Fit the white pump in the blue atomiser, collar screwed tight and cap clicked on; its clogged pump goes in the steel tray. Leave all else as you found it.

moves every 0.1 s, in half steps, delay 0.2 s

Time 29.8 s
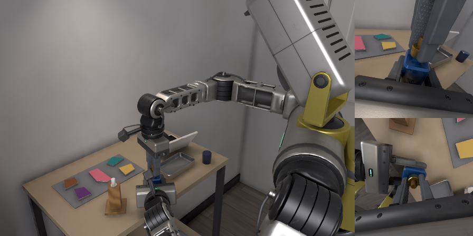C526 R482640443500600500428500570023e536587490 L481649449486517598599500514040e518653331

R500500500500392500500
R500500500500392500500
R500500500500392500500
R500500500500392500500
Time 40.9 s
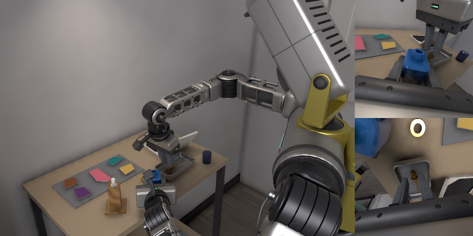C526 R490647469513598516424500564024e544585499 L481649449486517598599500514040e518654331

R453458447463494528516
R452468443461494528500
R448474440461494528500
R446476438461494528500
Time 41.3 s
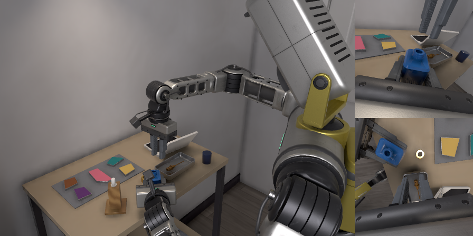C526 R481635458492599490420500561024e547586502 L481649449486517598599500514040e518654331

R446478438461494528500
R446482438461494528500
R446486438461494526500
R448488438461494524500
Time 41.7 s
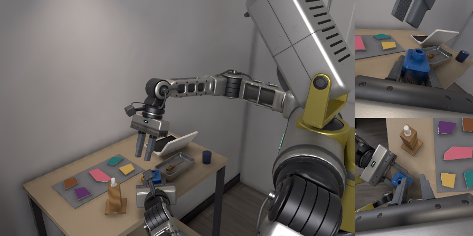C526 R468630443471586457417500556040e546593501 L481649449486517598599500514040e518654331

R453490447470496521500
R462494458480498514500
R475498471491498507500
R489500487
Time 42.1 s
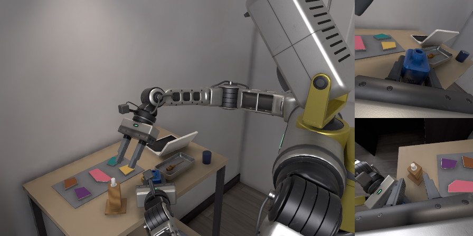C526 R459628432462570440415500553040e543601496 L481649449486517598599500514040e518654331

hold
hold
hold
R495520489
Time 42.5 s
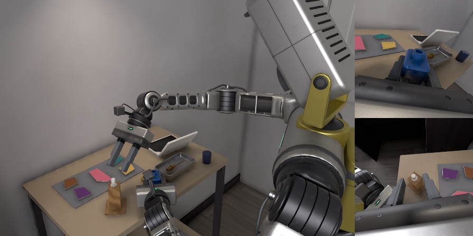C526 R456628430461568438415500553040e542601495 L481649449486517598599500514040e518654331

R490538479
R488540477
R490528481
R493514487
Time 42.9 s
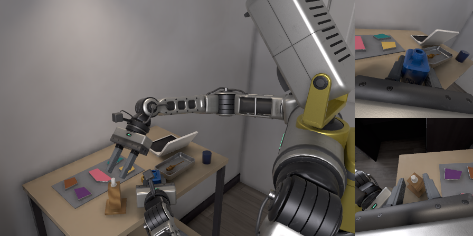C526 R455634426461568438415500553040e540604492 L481649449486517598599500514040e518654331

hold
hold
R500500500500500500469
hold
hold
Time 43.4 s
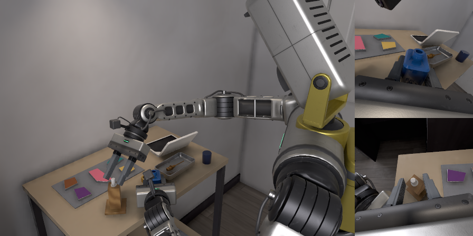C526 R454635425461568438415500553040e539605491 L481649449486517598599500514040e518654331

hold
hold
hold
R500476500
R500450500
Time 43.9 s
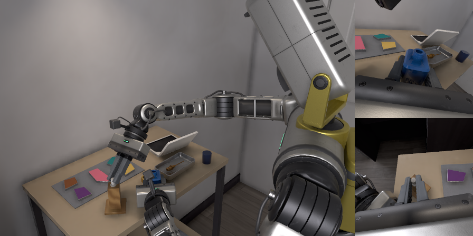C526 R454635425461568438415500553011e539605491 L481649449486517598599500514040e518654331

R500432500
R502426500
R502428500
R506438505500504500500
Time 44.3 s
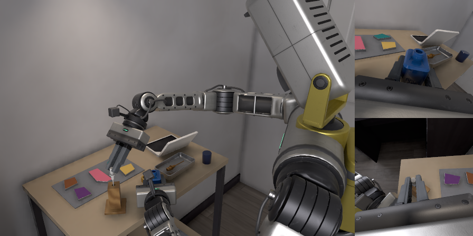C526 R454622425461568438415500553011e538598491 L481649449486517598599500514040e518654331

R522456516500516500500
R545474531500528500500
R566492545500542500500
R579504552498550500500
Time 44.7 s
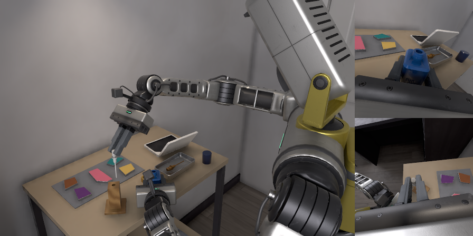C526 R459612428454568443422500562011e543592498 L481649449486517598599500514040e518654331

R581512553498550500500e578480558
R572516546498544498500
R555514532500530498500
R536512522500516498500
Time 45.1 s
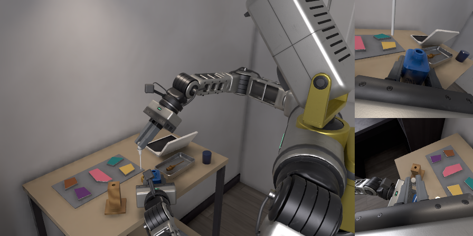C526 R476614440436568463449500586011e560589511 L481649449486517598599500514040e518654331

R517506512
R506502503
hold
hold
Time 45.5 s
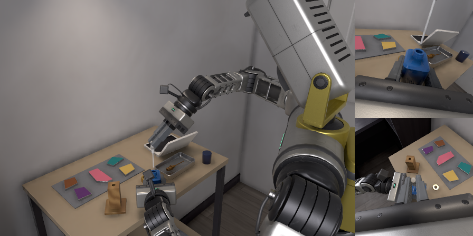C526 R481615443434568467456500590011e564589514 L481649449486517598599500514040e518654331

R500516500
R500534498
R500556498
R500570500
R500562500
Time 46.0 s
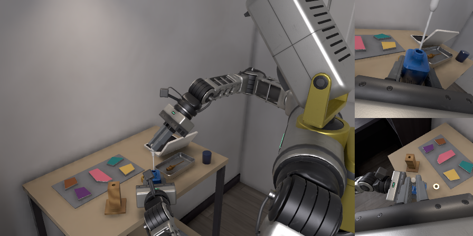C526 R481622442435568467455500589011e565593514 L481649449486517598599500514040e518654331

R500544500
R500534500e504512500
R500530500e502506500
R500518500e502508500
